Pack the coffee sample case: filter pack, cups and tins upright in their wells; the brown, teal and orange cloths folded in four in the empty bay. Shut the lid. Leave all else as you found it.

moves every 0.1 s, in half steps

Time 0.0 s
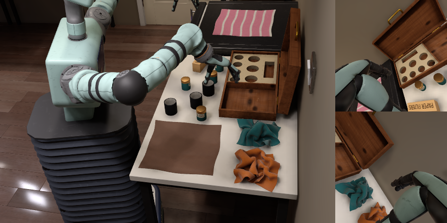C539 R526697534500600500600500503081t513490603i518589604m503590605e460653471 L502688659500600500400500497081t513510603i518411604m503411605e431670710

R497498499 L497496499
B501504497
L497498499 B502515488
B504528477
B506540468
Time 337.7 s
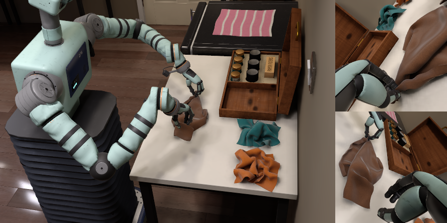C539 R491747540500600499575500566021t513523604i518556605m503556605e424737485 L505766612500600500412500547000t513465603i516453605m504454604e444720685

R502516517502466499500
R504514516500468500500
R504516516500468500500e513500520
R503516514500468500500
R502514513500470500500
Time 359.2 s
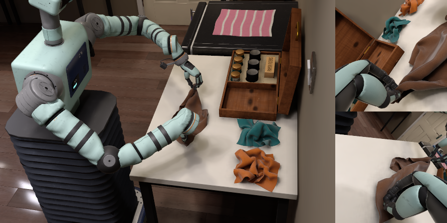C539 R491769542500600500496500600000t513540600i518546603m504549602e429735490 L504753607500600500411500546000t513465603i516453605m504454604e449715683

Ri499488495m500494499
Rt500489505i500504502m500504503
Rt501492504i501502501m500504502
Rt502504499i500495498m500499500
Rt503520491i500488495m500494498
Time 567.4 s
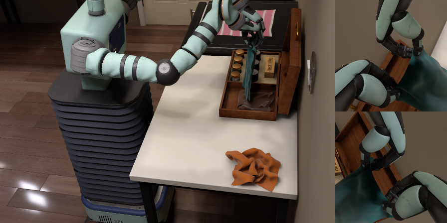C539 R562697585511599498598490516000t514536602i517548604m503548604e481690543 L567698604511599498419510558000t514464602i517452605m504453604e500642678

R538498503498500487500 L536498504496500488500
R539500505496500488500 L536498504498500487500
R536500504497500486500 L535500502498500487500
R533502503497500486500 L533504503497498486500
R528514502497500490500 L526514502e510520484
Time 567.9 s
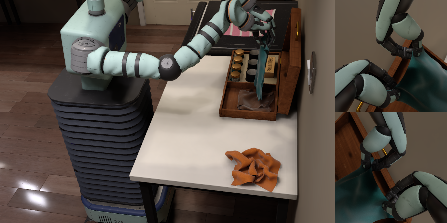C539 R573698585522598495596480517000t514536602i517548604m503548604e483689549 L578698605522597495421521558000t514464602i517452605m504453604e503647677

R518524500 L516524501e511524483
R501530502502500499500 L501530502500500500500e507518492
R482530505501500502500 L484530504499500503500
R471526506502500504500 L470528507500500504500
R465524507502500504500 L463522508502500504500
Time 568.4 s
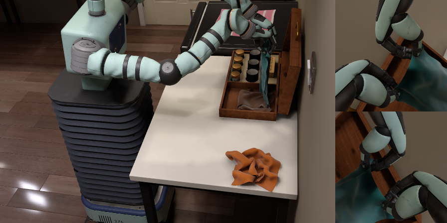C539 R573707586522598495596479517000t514536602i517548604m503548604e482694548 L578707606521598495421520558000t514464602i517452605m504453604e503648676

R461522507502500504500 L462522508
R462520506500500504500 L462520508502500504500
R463520508 L461520507
R464520509502500504500 L463520508
R463520508 L462520508500500504500e503504514
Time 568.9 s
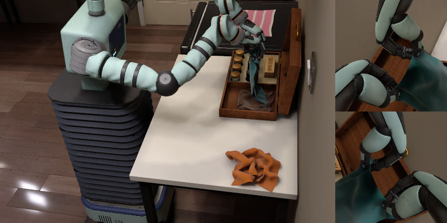C539 R563714589519598496597482516000t514536602i517548604m503548604e479702543 L568713608519598496420518558000t514464602i517452605m504453604e501644678

R462518506 L462520508e506510517
R463520508500500504500 L464520509
R464522509501500506500 L463522508502500504500
R466522508 L465524507503500505500
R467524506500500504500 L465526507501500506500
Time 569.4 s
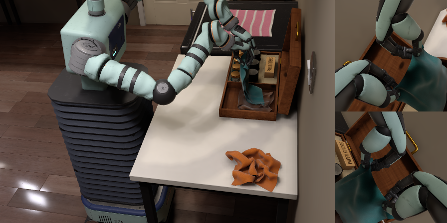C539 R555720591516599497597484516000t514536602i517548604m503548604e475708539 L559719610516599497420515558000t514464602i517452605m504453604e501644682

R469526505501500506500 L467526506500500504500
R470526507501498506500 L468526507500500504500
R470526507501500506500 L468528507501500506500
R470528507501500506500 L470528507503500505500
R473530505502500508500 L474530507504500507500
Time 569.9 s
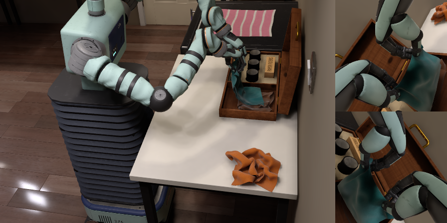C539 R546729592511599497598489516000t514536602i517548604m503548604e472714537 L550728612511599498419510558000t514464602i517452605m504453604e503647685

R478532505503500510500 L478532505503500510500
R482534505504500512500 L481532503502500513500
R486532503502500513500 L484530504502500513500
R489524501501500511500 L488522504502500508500
R492514502 L492514502500500504500e503504487
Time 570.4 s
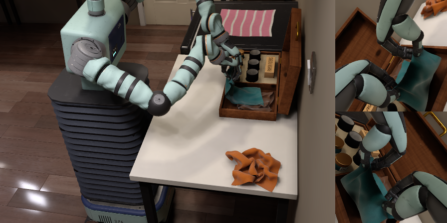C539 R541737593502600499599498516000t514536602i517548604m503548604e470718538 L546737613502600500419502558000t514464602i517452605m504453604e504650683

R494504501501500502500 Le503504487
L497498499501500502500
hold
hold
hold
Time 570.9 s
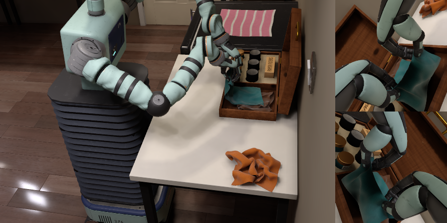C539 R541739593500600500599500516000t514536602i517548604m503548604e470718537 L545738613500600500419500558000t514464602i517452605m504453604e504650682

R506498499501498502500 L502498499
R513498498 L508498498501498502500
R521500496502498504500 L516500496503496505500
R530502493501496506500 L522500495501496506500e508518489
R534502492502494508500 L526502493501496506500e514534497
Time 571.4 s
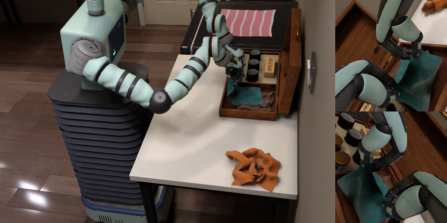C539 R546740592496600501598504518000t514536602i517548604m503548604e472716540 L549739612496600501417496556000t514464602i517452605m504453604e505651680

R534502492502494508500 L527506495502496508500
R533506494501496506500 L527508495501496506500
R530510493502496504500 L524510494500496504500
R529514492502496504500 L522514495503496505500
R529518494502498504500 L524516494502496504500
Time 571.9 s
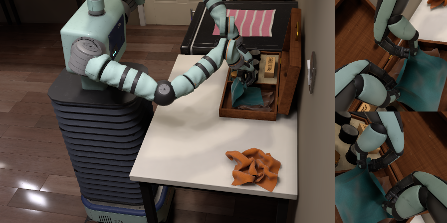C539 R555743590489599503597510523000t514536602i517548604m503548604e476712546 L557742610489599503416489553000t514464602i517452605m504453604e508660677

R527520495502498504500 L522520495500496504500
R525520496501496502500 L520524494500496504500
R522524495499496498500 L519524497500496500500
R518524495498496496500 L516524496500496496500
R514526497500496496500 L514526497501496493500
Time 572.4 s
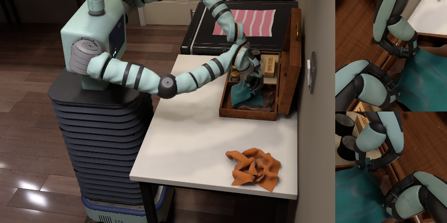C539 R563750589487599503596511527000t514536602i517548604m503548604e478710552 L563750609487599503414487550000t514464602i517452605m504453604e510669673

R514528497499496494500 L510530497499496494500
R512530496498498492500 L508530498498496492500
R506528499499500494500 L506528499498498492500
R502520499500500496500 L504522498
R500512500500500496500 L499512498
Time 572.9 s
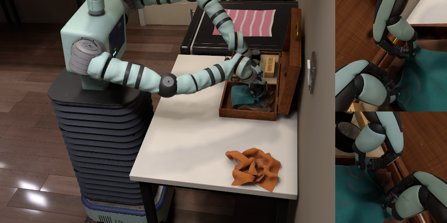C539 R567759588492600502596507528000t514536602i517548604m503548604e478712556 L566758608492600502412492548000t514464602i517452605m504453604e510675670

R497504499 L498504501501500497500e499506489
L496500502
R496496500
hold
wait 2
R497496499t500507498 Lt500492497i500508497m500503499
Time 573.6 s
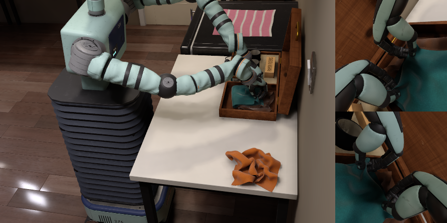C539 R567760588493600502596506528000t514536602i517548604m503548604e478713555 L566759608493600502412493548000t514464602i517452605m504453604e510675669

R497498499i500493498 L498498501t500499500i500503499m500499500
R498498501t500503499i501495499m501500500 L500498500t499508502i500497501m500495501
R498498501t499495501i501501500m500503501 Lt499509502i500496501
Rt499488502i501507501m500508502 L497498499t499514501i500490500m500492500
R497494499t499490502i500506501m500504501 L497496499t500505501i500497500m500498500
